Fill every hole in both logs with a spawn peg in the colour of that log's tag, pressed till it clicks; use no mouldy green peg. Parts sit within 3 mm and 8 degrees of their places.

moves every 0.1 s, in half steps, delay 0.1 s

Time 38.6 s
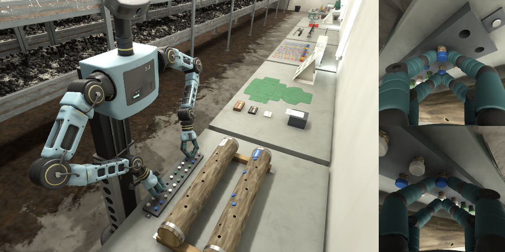C533 R474719442548586515471500596012t518485631i519514631m481507631r481493631e399638385 L508718505515587452596500529010t519513631i519487632m481494630r481506630e507626593

Lm500511495
R498498501i500486494 L498498501
R498492501m500488494r500512494 L498492501
R498482501 L498482501
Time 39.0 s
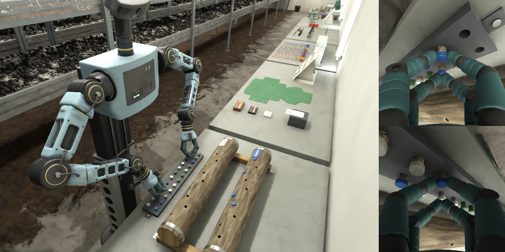C533 R474718442548586515471500596010t518487630i519513631m481506630r481495630e399638385 L508718505515587452596500529010t519513630i519487631m481494630r481505630e507626593

R498462501 L498462501
R502440499 L502440499
R522416486500504500500 L520418487501496502500
R544402473501508502500 L544402473501492502500
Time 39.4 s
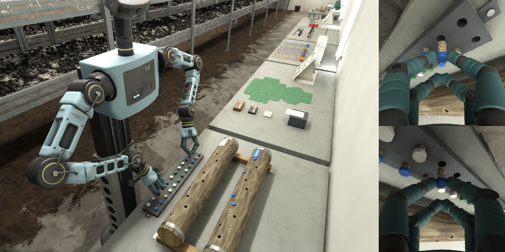C533 R474712442548587515471500596010t518487630i519513631m481506630r481495630e399635384 L508712505515587452596500530010t519513630i519487631m481494630r481505630e508623595

R566398459500510504500 L566398459502490503500
R578400454502510503500e542468474 L576400453502490503500
R588408448502510503500 L587408446502490503500
R592418443502510503500 L592416443502490503500
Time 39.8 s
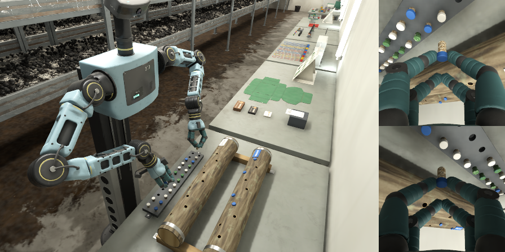C533 R485695435547587513476499597010t518487630i519513631m481506630r481495630e403630379 L519695499516588455594501535010t519513630i519487631m481494630r481505630e511617594

R597428440502510503500 L597428440501490502500
R602438437500512504500 L601436440501488502500
R607448434499512503500 L606448436501488502500
R610458431501512502500 L612458433502488503500e550522429
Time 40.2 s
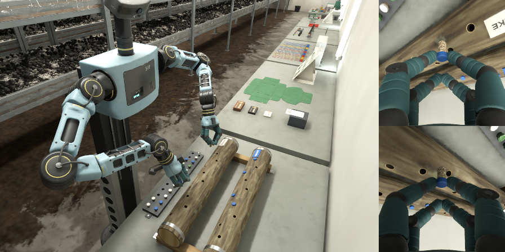C533 R502683425545589511482497598010t518487630i519513631m481506630r481495630e412627377 L536683489517589457591502541010t519513630i519487631m481494630r481505630e518619588

R613470432501510502500 L613470432502490503500
R615482431501512502500 L615482431502490503500
R615494431501512502500 L615494431501488502500
R614504429501512502500 L615504431501488502500
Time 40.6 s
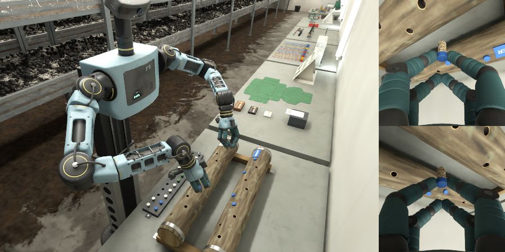C533 R522679413544589509489496599010t518487630i519513631m481506630r481495630e425628378 L556679477517590459589504546010t519513630i519487631m481494630r481505630e526623575

R612516430499512503500 L614516434501488502500
R610526434499512503500 L614526437503488501500
R601536440499510503500 L603536443503488501500
R589540447499510503500 L592540450502490499500
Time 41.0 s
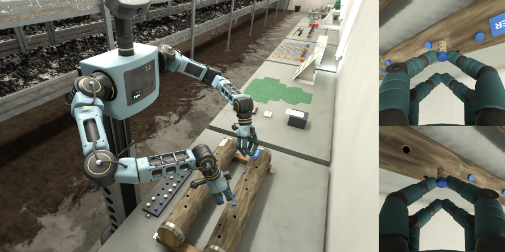C533 R541681401542590507495495600010t518487630i519513631m481506630r481495630e440629382 L575681465518591461585505552010t519513630i519487631m481494630r481505630e531626558

R566534462498508501500 L565534464502492499500
R539524476 L541524479501494497500
R515514491
R502506496 L506506501
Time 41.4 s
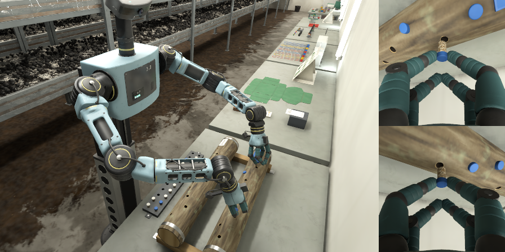C533 R552687394541591506499494600010t518487630i519513631m481506630r481495630e452629389 L587687459518591463583506555010t519513630i519487631m481494630r481505630e533627543

hold
hold
hold
hold
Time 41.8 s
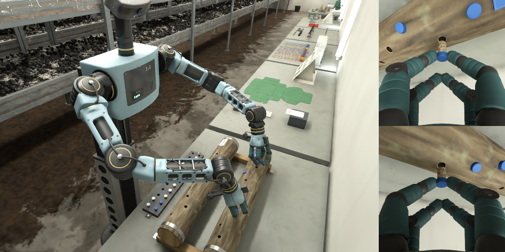C533 R552687394542591505499495600010t518487630i519513631m481506630r481495630e453630390 L587687459520591463583505556010t519513630i519487631m481494630r481505630e533627542

hold
hold
L498500501
L498500501
hold
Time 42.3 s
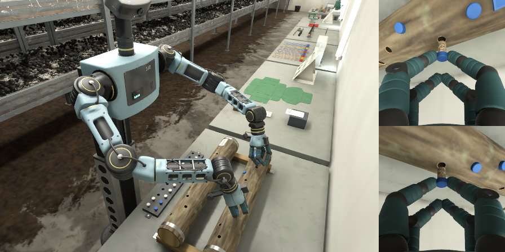C533 R552687394542591505499495600010t518487630i519513631m481506630r481495630e453630390 L587687459520591463583505556010t519513630i519487631m481494630r481505630e533628542

hold
R498504501t500507498i500485494 L497502502
R498508501 L497506502
R497514502 L497512502
R497514502 L496512500
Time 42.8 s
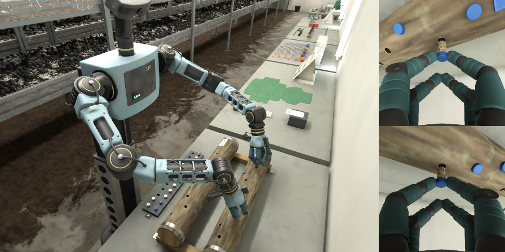C533 R553688394542591505499495600010t518486631i519512631m481506630r481495630e453630390 L587688459520591463583505556010t519513630i519487631m481494630r481505630e533628542

L496508500
hold
L497500502
Lt500492498i500516493
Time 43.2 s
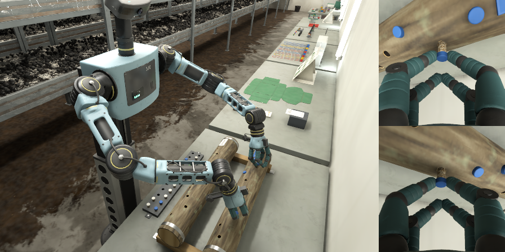C533 R553690394542591505499495600010t518486631i519512631m481506630r481495630e453630391 L587690459520591463583505556010t519513630i519487631m481494630r481505630e532628542

hold
L498498501
R498502501t500511496i500483492m500485492r500515492 L498500501t500489496i500519491m500514493r500486493
R497506502m500484492r500516492 L498506501t500489495m500515492r500485492
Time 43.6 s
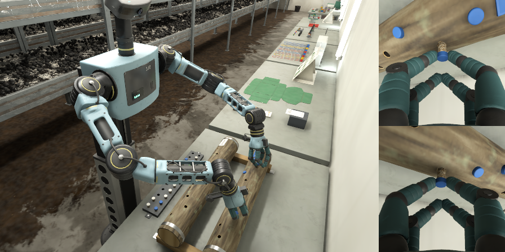C533 R553690394542591505499495600010t518486631i519512631m481506630r481495630e453630391 L587690459520591463583505556010t519514631i519488631m481494630r481505630e532628542

R497512502 L497512502
R497516502i500482492 L497516502
R497516502 L497514502
hold
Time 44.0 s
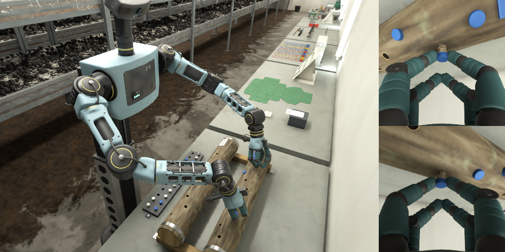C533 R552691394542591505499495600009t518486631i519512631m481506630r481495630e453631391 L587691459520591463583505556010t519514631i519488631m481494630r481505630e532629542

hold
hold
L498504501
hold
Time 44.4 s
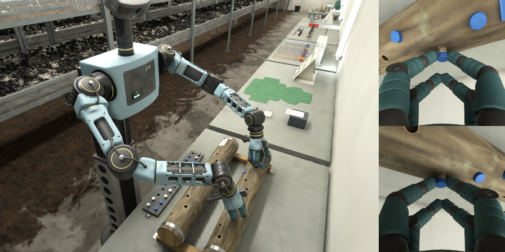C533 R552693394542591505499495600009t518486631i519512631m481506630r481495630e453631392 L587692459520591463583505556010t519514631i519488631m481494630r481505630e532629541

Rt501508497i500487494m500488494r500512494 Lt500492497i500515493m500511494r500489494
R498500501t500503499i500495498m500496498r500504498 L498502501t500497499i500505498m500504498r500496498
R498498501t500499500i500501500m500501500r500499500 L498498501t500501500i500499500m500499500r500501500
R499488498t500497500i500503500m500503500r500497500 L499488503t500503500i500497500m500497500r500503500
